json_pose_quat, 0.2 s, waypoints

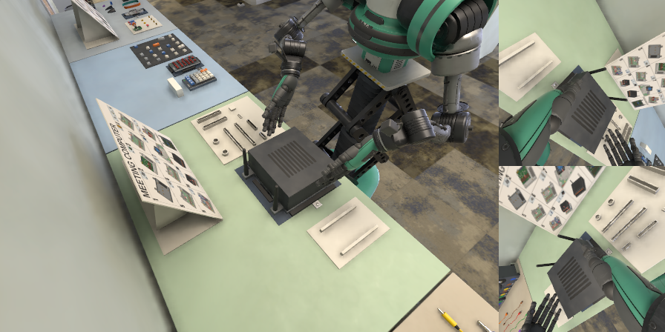R 454 163 169, 2 96 -29, 64 -24 -73, 26, tips 56 104 74, 26 143 97, 5 146 109, -18 145 97, -39 123 85. L 425 305 165, 41 -86 -28, -49 -47 73, 27, tips 55 -104 74, 27 -144 97, 4 -148 108, -18 -145 98, -40 -123 84. Base. Camera 767 679 703, -19 -59 -79, -93 37 -5
{"right": {"position": [0.454, 0.163, 0.169], "rotation": [0.558, -0.757, -0.266, -0.211], "gripper": 0.026, "thumb": [0.056, 0.104, 0.074], "index": [0.026, 0.143, 0.097], "middle": [0.005, 0.146, 0.109], "ring": [-0.018, 0.145, 0.097], "little": [-0.039, 0.123, 0.085]}, "left": {"position": [0.425, 0.305, 0.165], "rotation": [0.503, 0.795, -0.100, 0.324], "gripper": 0.027, "thumb": [0.055, -0.104, 0.074], "index": [0.027, -0.144, 0.097], "middle": [0.004, -0.148, 0.108], "ring": [-0.018, -0.145, 0.098], "little": [-0.040, -0.123, 0.084]}, "base": [0.000, 0.000, 0.000]}

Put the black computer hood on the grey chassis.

{"right": {"position": [0.453, 0.163, 0.187], "rotation": [0.559, -0.757, -0.267, -0.210], "gripper": 0.028, "middle": [0.004, 0.153, 0.102], "ring": [-0.018, 0.144, 0.098], "little": [-0.040, 0.122, 0.086]}, "left": {"position": [0.426, 0.305, 0.184], "gripper": 0.030, "index": [0.027, -0.145, 0.095], "middle": [0.005, -0.153, 0.102], "ring": [-0.017, -0.144, 0.098], "little": [-0.040, -0.123, 0.085]}}
